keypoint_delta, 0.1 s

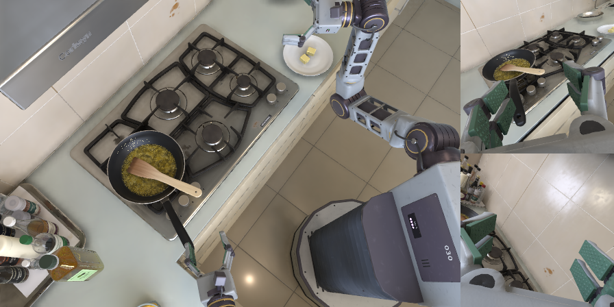R 140 710 653, -100 7 3, 1 -35 94, 112. L -59 912 83, -25 37 90, 95 -10 30, 82. Camera 1135, 0 94 35, 100 0 0

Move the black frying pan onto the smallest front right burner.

R500500500501499500501499499 L462505532463522488495513480
